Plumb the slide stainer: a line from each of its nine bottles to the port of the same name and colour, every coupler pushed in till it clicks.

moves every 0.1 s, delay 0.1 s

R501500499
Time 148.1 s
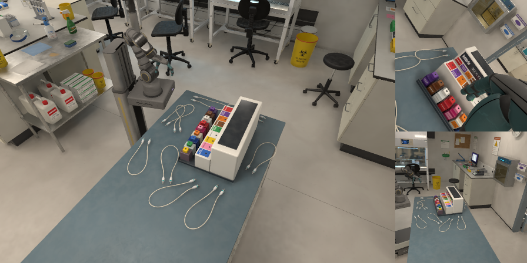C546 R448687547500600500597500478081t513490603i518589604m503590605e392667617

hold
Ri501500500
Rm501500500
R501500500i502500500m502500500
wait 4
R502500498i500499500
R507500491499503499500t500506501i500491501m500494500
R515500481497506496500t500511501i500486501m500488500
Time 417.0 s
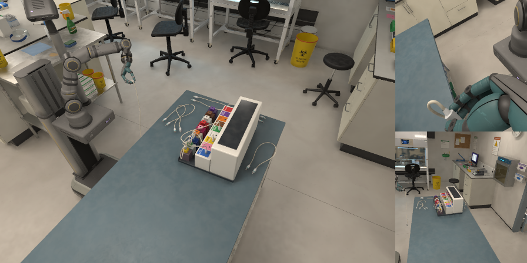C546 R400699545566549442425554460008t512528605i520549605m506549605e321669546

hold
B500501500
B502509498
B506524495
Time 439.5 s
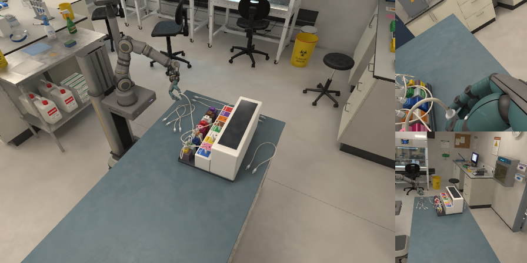C546 R467730544564539433423540450008t512529604i520549606m505550605e387668594

hold
hold
hold
hold
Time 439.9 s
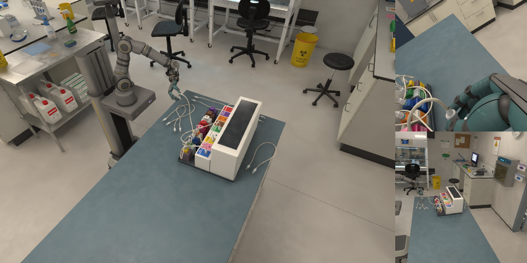C546 R466730544564539433423541450008t512529604i520549606m505550605e387668594

hold
hold
hold
R500498490500499500500
R500497479501498501500
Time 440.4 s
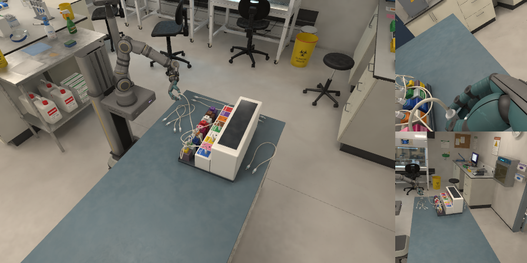C546 R466730544564539433423541450008t512529604i520549606m505550605e387668594

R501494460501497502500t504517494i498490496m500494498
R501491444502495503500
R503488432502494503500
R507486427502492503500
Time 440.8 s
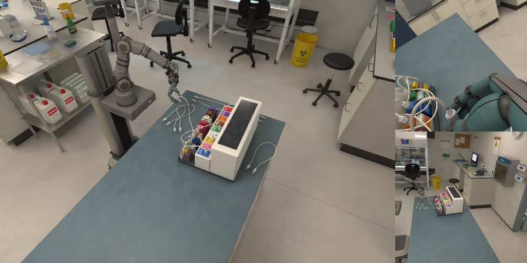C546 R466729537564540435424540449008t513529604i520549606m505550605e387668592

R518485434500488503500
R532483445498484502500
R550482463495480500500
R564480476493477498500
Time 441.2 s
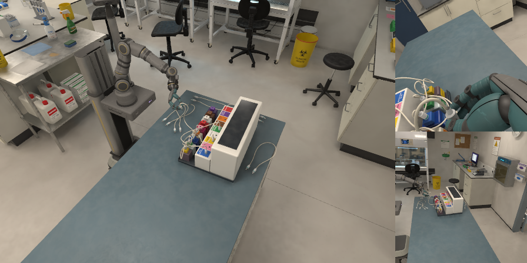C546 R470725515569544442427538443008t513529604i521549606m506550605e391669589

R574481486492475498500
R577482491491474498500
R577487497489475500500e539526490
R576493503486476502500
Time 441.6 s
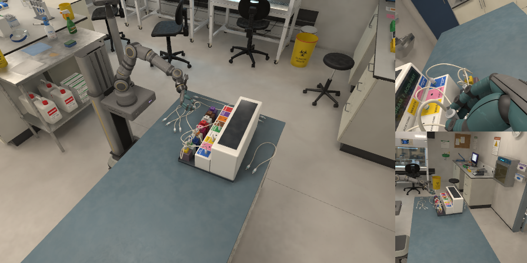C546 R493718508583539460447533422008t513529604i521549606m506550605e402674586

R574500510483479505500
R572507514482481506500
R565516513483485506500
R557525510486488505500
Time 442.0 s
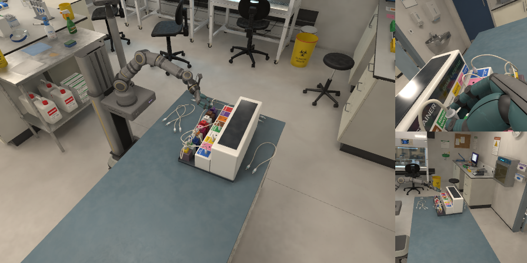C546 R517716509589538474466517408008t513529604i521549606m506550605e414685582

R543534504491492503500
R531539500495495501500
R520538497
R513533496
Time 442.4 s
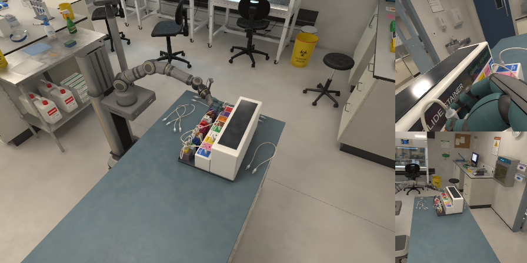C546 R531724512590539479475504403008t513529604i521549606m506550605e425699579

R507525497
R504517498
hold
hold
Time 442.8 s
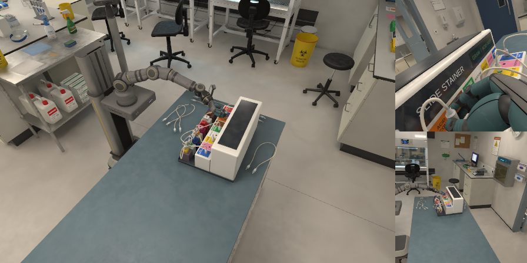C546 R536735511590539479476503403008t513529604i521549606m506550605e428706577

R499501499
R499500499
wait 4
R499499500
hold
hold
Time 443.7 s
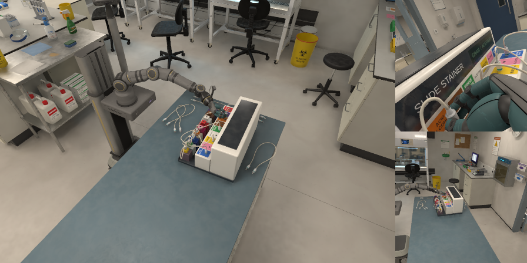C546 R536736511590539480477503403008t513529604i521549606m506550605e428707577

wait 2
R499502499500500501500
R499504499
R499506500501500502500
R499506500
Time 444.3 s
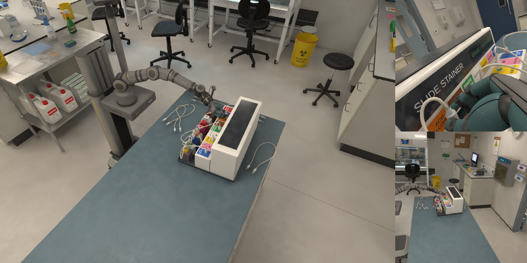C546 R536737511590539480477503403008t513529604i521549606m506550605e428707577

R499507500501500502500
R499507500
R499507500
R499507499
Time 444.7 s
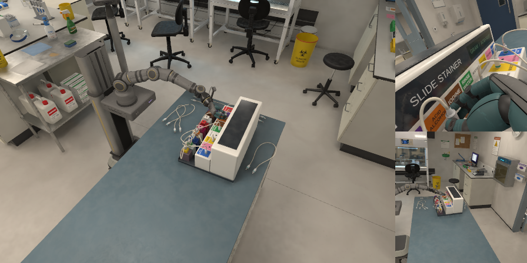C546 R536739511589541480476503403008t513529604i521549606m506550605e428708577

R500507499
R500507499
R500506499
hold
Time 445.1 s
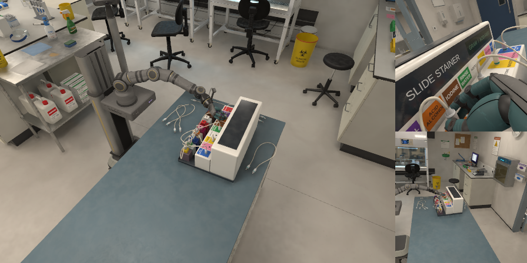C546 R536741511589541480476504403008t514529605i521549606m506550605e429709577

hold
hold
Rt502514495i498491497
Rt501506498i499496499m500498499
Rt500499500i500501500m500501500
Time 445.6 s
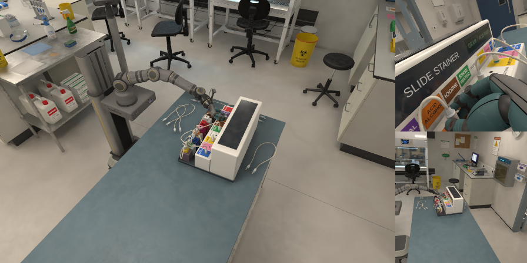C546 R536742511589541480476503403008t514529605i521549606m506550605e429709577

Rt500499500i500501500
Rt500499500i500502500m500502500
Rt500498500i500502500m500503500
Rt500496500i500505500m500505500
Rt500495500
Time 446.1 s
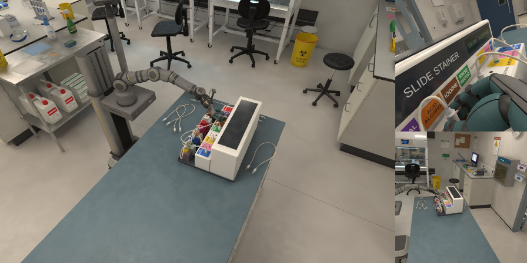C546 R536742511589541480476503403012t513527605i521552606m506551605e429709577

Rt500497500
Ri499501500
hold
R500498500499500498500
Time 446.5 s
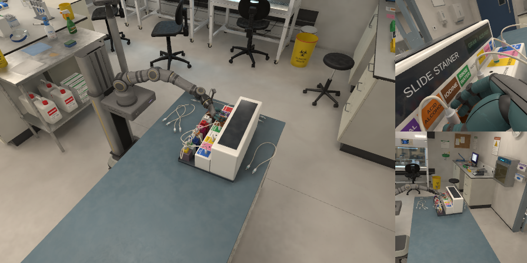C546 R536742511589541480476503403021t513522605i521556606m506556605e429709577

R500497500497500496500e503504511
R500496500495500493500
R500494500495500491500
R500495500496500493500
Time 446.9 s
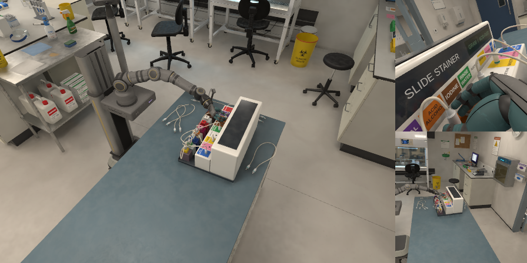C546 R536742511590538479477502403021t513522605i520556606m506556605e429710580

hold
hold
R499499499
hold
